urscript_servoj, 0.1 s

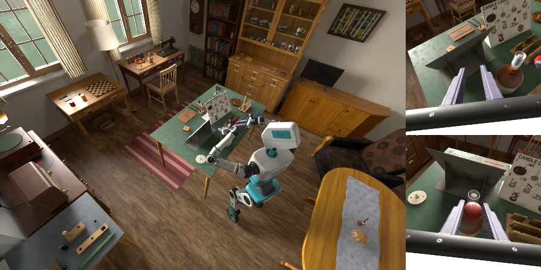R joints 84 32 -58 114 -118 79 40, 543 -16 346, 64 47 -60, 59 -81 0, 41. L joints 96 48 -53 120 -111 102 57, 515 200 411, 76 -6 -65, -9 -100 0, 34. Torso joints 329. Base. Camera -321 932 1589, 55 -35 -76, -48 -88 6
servoj([1.4676, 0.5672, -1.0053, 1.9883, -2.0599, 1.3735, 0.7038]) # right
rq_move(174) # right
servoj([1.6811, 0.8323, -0.9239, 2.0921, -1.9418, 1.7808, 0.9929]) # left
rq_move(188) # left
set_torso([0.329])
set_base([0.000, 0.000, 0.0000])

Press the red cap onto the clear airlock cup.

servoj([1.4696, 0.5656, -1.0066, 1.9859, -2.0619, 1.3747, 0.7023]) # right
rq_move(193) # right
servoj([1.6820, 0.8304, -0.9252, 2.0903, -1.9423, 1.7818, 0.9929]) # left
set_base([0.000, 0.000, 0.0003])
